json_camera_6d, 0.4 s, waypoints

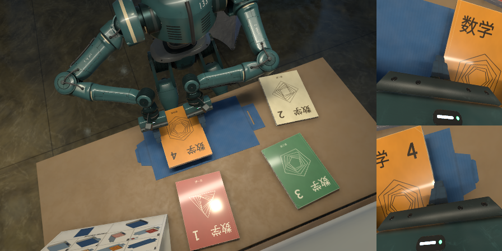R -126 59 1138, 16 79 60, -96 27 -10, 0. L 64 -4 1153, 27 75 60, -93 36 -3, 0. Base. Camera 1878, -9 -45 -89
{"right": {"position": [-0.126, 0.059, 1.138], "rotation": [0.240, 0.555, -0.797, -0.957, 0.272, -0.099], "gripper": 0.000}, "left": {"position": [0.064, -0.004, 1.153], "rotation": [0.239, 0.555, -0.797, -0.934, 0.356, -0.033], "gripper": 0.000}, "base": [0.000, 0.000, 0.000]}

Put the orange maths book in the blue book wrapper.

{"right": {"position": [-0.114, 0.052, 1.138], "rotation": [0.244, 0.549, -0.799, -0.946, 0.315, -0.073], "gripper": 0.000}, "left": {"position": [0.052, -0.005, 1.149], "rotation": [0.246, 0.549, -0.799, -0.942, 0.328, -0.065], "gripper": 0.000}, "base": [0.010, 0.065, -0.002]}
